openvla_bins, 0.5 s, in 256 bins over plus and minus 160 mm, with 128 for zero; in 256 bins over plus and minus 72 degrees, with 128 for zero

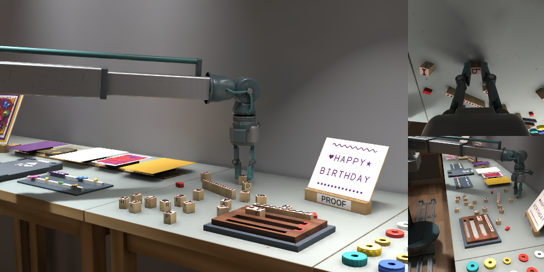R 110 102 1645, 0 99 15, 94 5 -34, 21. Base. Camera 381, 0 -99 -15

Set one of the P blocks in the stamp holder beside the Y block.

128 96 115 128 133 129 29 128 128 128
